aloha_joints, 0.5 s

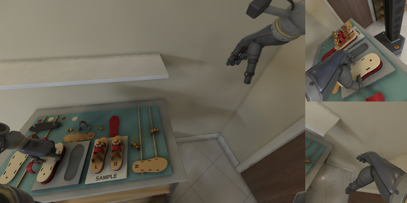R joints 47 99 -37 90 72 -115 34, 484 -255 481, 0 0 -100, 100 0 0, 96, tips 15 -12 123, 21 106 124, 4 106 125, -13 107 122, -28 104 102. L joints 86 58 -65 57 82 -110 -110, 316 512 64, -9 0 -100, -15 99 1, 33, tips 15 -14 111, 15 -79 110, 6 -45 63, -10 -42 56, -22 -41 51. Torso joints 602. Base. Camera 116 5 669, 73 4 -68, 5 -100 0
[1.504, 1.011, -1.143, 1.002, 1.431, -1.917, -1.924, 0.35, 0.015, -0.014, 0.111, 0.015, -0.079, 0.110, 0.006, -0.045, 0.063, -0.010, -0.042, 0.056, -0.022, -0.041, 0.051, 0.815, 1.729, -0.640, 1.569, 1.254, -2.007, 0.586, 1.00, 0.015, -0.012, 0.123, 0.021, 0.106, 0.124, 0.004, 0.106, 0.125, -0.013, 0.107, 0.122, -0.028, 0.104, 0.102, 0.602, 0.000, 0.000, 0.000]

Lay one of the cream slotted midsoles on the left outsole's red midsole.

[1.502, 1.018, -1.174, 0.980, 1.448, -1.897, -1.939, 0.19, 0.015, -0.024, 0.109, 0.017, -0.069, 0.108, 0.006, -0.045, 0.063, -0.010, -0.043, 0.056, -0.022, -0.041, 0.052, 0.814, 1.731, -0.639, 1.567, 1.255, -2.008, 0.586, 1.00, 0.015, -0.012, 0.123, 0.021, 0.106, 0.124, 0.004, 0.106, 0.125, -0.013, 0.107, 0.122, -0.028, 0.104, 0.102, 0.601, 0.000, 0.000, 0.000]
